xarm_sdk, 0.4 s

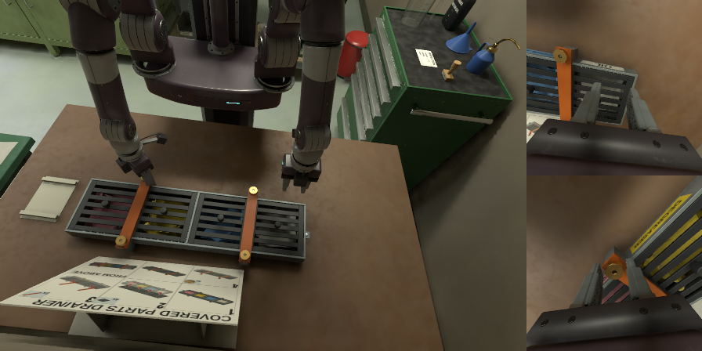R 357 -182 73, 1 0 -100, 64 77 0, 38. L 383 278 156, 0 0 -100, 0 100 0, 42. Base. Camera 770 166 812, -53 3 -85, -8 99 8
right.set_servo_cartesian([357.4, -181.6, 72.6, 179.9, 0.4, 140.0])
right.set_gripper_position(344)
left.set_servo_cartesian([383.0, 278.1, 155.8, -180.0, 0.0, -180.0])
left.set_gripper_position(382)
base.move(0.0, 0.0, 0.0)

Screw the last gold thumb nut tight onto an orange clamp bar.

right.set_servo_cartesian([357.2, -182.0, 73.0, 180.0, 0.3, 191.4])
left.set_servo_cartesian([382.9, 278.1, 155.7, -180.0, 0.0, -180.0])
